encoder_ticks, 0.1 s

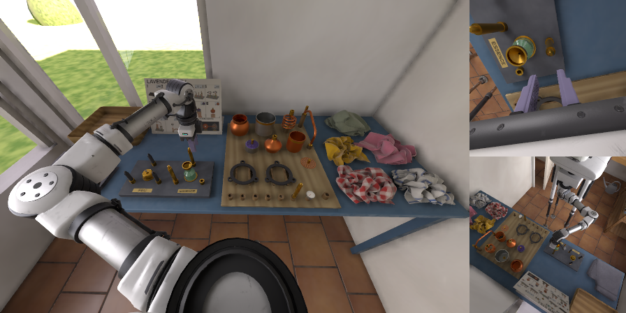R joints -71 97 83 101 -98 -96 60, 715 179 165, 0 0 -100, 100 0 0, 30. Torso joints 578. Base. Camera 249 2 609, 68 2 -74, 3 -100 0
1235,3149,2987,3194,935,958,2727,30,578,0,0,2048

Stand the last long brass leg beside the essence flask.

1253,3160,2972,3270,912,958,2630,36,578,0,0,2048
